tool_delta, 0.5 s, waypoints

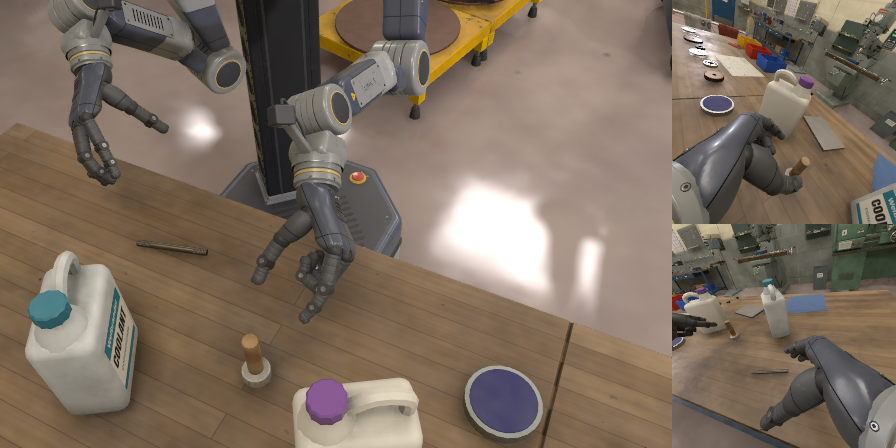R -299 587 673, 64 70 -32, -42 -3 -91, 96, tips 15 -12 123, 21 106 124, 4 106 125, -13 107 122, -28 104 102. L -65 583 409, -57 55 -61, -73 0 68, 43, tips 15 -7 125, 15 -86 126, 6 -44 74, -10 -40 66, -21 -39 60. Camera 705, 0 75 66, 100 1 0

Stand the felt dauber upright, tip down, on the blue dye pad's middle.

R500500500500500500500 L497499513500500500494t500496500i500504500m500500500l500500500
